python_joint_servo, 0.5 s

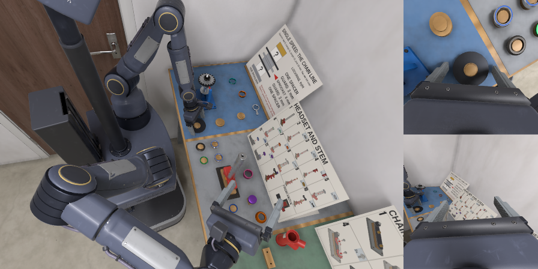R joints -3 -33 -57 101 46 85 57, 252 -439 456, 85 52 -10, 51 -75 43, 110. L joints -36 44 -14 132 12 -4 144, 341 35 19, 20 -23 -95, -74 -67 1, 104. Torso joints 550. Base. Camera 32 -515 995, 27 43 -86, 92 -39 9
right.servo_j([-0.045, -0.568, -0.991, 1.755, 0.808, 1.475, 0.987])
right.gripper.move(0.110)
left.servo_j([-0.621, 0.774, -0.252, 2.309, 0.202, -0.061, 2.518])
left.gripper.move(0.104)
torso.move(0.550)
base.move(0.000, 0.000, 0.000)

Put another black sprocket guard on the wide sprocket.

left.servo_j([-0.618, 0.779, -0.250, 2.310, 0.203, -0.066, 2.518])
left.gripper.move(0.074)
